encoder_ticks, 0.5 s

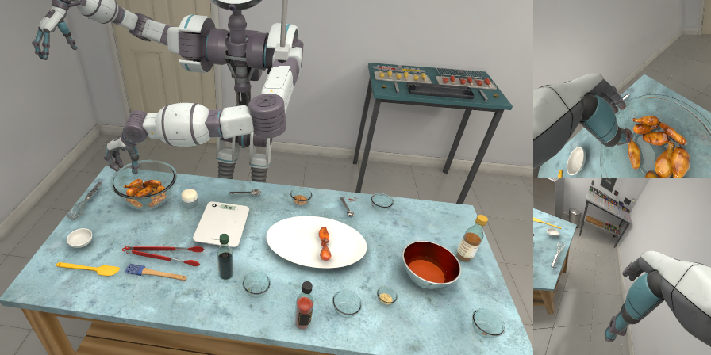R joints 111 131 -67 116 94 -86 5, 192 -740 449, 1 0 -100, 94 -34 1, 119, tips 21 -14 152, 30 130 154, 6 130 155. L joints 95 7 -98 91 99 -47 -20, 524 -308 154, -1 0 -100, 16 99 0, 50, tips 21 -23 153, 30 -93 155, 6 -93 154. Torso joints 561. Base. Camera 1605 468 1060, -78 -16 -61, -22 97 3
3310,3536,1289,3367,3122,1075,2100,119,21,-14,152,30,130,154,6,130,155,3129,2126,937,3081,3179,1517,1816,50,21,-23,153,30,-93,155,6,-93,154,561,0,0,2048

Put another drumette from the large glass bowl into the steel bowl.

3310,3536,1289,3367,3122,1075,2100,119,21,-14,152,30,130,154,6,130,155,3177,2190,839,3227,2877,1581,2216,45,21,-25,153,30,-91,155,6,-91,155,561,0,0,2048
